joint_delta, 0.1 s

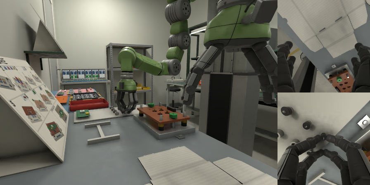R joints -15 -8 22 91 137 127 21, 444 -90 30, 7 5 -100, -64 77 0, 7, tips 18 -12 147, 18 12 146, -18 4 146, -18 -6 146. L joints 32 -24 78 62 114 155 -132, 404 398 174, 0 0 -100, 83 -56 0, 126, tips 18 74 147, 18 -74 147, -18 -74 147, -18 74 147. Torso joints 765. Base. Camera 661 585 228, -38 -91 -16, -92 39 -1

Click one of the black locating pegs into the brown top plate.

R500500499500499500505493t500501499i500498499m500499499r500501499
